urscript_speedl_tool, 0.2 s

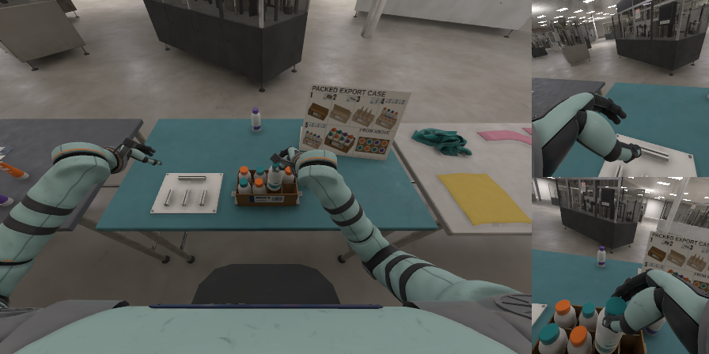R 36 423 359, -54 82 21, 35 -1 94, 24, tips 13 19 105, 20 55 106, 5 57 105. L -348 408 377, 43 82 39, 67 0 -74, 44, tips 13 -11 105, 20 -67 105, 5 -68 105. Base. Head 0 53. Camera 650, 0 80 59, 100 0 0

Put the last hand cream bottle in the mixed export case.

speedl(in_tool([-0.003, 0.003, 0.019, 0.03, -0.10, 0.02]), a=5) # right
rq_move(224) # right
set_thumb([0.000, 0.000, 0.000]) # right
set_index([0.000, 0.000, 0.000]) # right
set_middle([0.000, 0.000, 0.000]) # right
speedl(in_tool([0.000, 0.000, 0.000, 0.00, 0.00, 0.00]), a=5) # left
rq_move(116) # left
set_thumb([0.000, 0.000, 0.000]) # left
set_index([0.000, 0.000, 0.000]) # left
set_middle([0.000, 0.000, 0.000]) # left
set_base([0.000, 0.000, 0.00])
set_head([0.00, 0.00])
